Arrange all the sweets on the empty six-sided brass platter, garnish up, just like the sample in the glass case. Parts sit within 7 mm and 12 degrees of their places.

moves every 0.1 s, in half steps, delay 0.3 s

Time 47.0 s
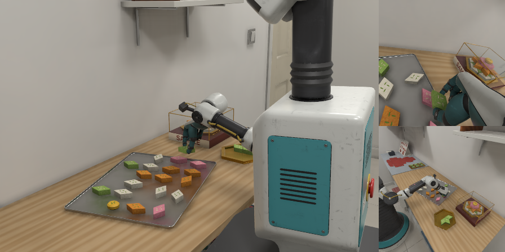C518 R505638602475597492467499594017t515525624i516569625m506544567r490541559l479540554e579608522

R599502541500494500500
R593502538500494500500
R586504535500494500500
R571506528500494500500
R553508518
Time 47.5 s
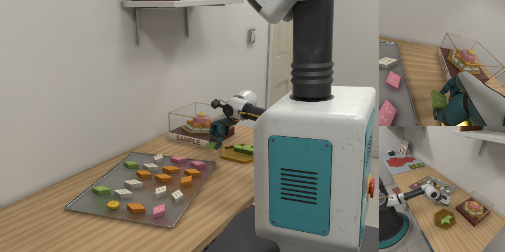C518 R531639614476597490461499592017t515525624i516569625m506544567r490541559l479540554e595592527

R534504510500498500500
R516500500
hold
hold
hold
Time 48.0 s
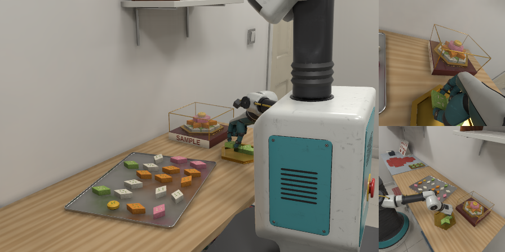C518 R545641621476596489457499590017t515525624i516569625m506544567r490541559l479540554e595589528

R501508496t501505499
R501522496500502500500
R501526496
R501520496
R503510497
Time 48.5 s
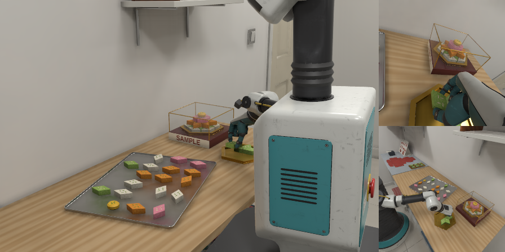C518 R545643621476596489457500590017t515525624i516569625m506544567r490541559l479540554e594591527

R504504495t501504500i500496500
Rt500501500i500499500
Rt500499500i500501500
R501494496t500497500i500503500
hold
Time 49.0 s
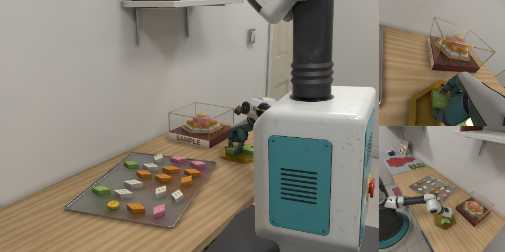C518 R546648621476596489458500591017t516524624i515569625m506544567r490541559l479540554e593593527

hold
Rt500498500i500501500m500500503r500500502l500500502
R501492496i500502500m500500505r500499505l500499504
R501484496m500500506
R501472496r500499504l501499503
